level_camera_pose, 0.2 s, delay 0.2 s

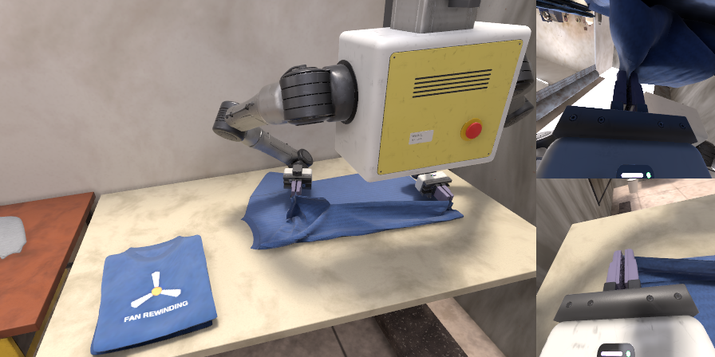R 541 622 926, 21 18 -96, -98 0 -21, 4. L 57 588 945, -16 18 -97, 99 0 -16, 4. Base. Camera 688, -3 49 87, 100 6 0
R635656481521518404402500479004 L514647486484518403599500484004 B500500500

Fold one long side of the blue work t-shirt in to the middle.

R635655481521518404402500478001 L515646486484518403599500484000
